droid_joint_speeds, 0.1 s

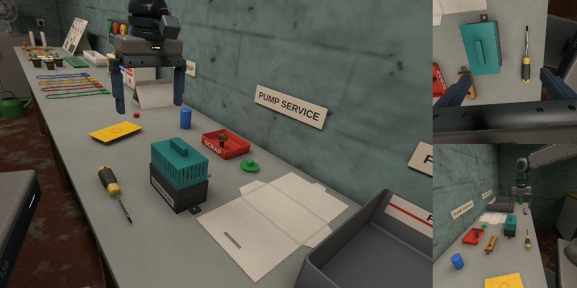R joints -12 2 -13 103 1 75 72, 460 0 235, 0 0 -100, -95 -31 0, 110. Torso joints 407. Base. Camera 403 -480 400, 35 82 -46, 93 -35 10

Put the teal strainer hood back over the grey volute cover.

done
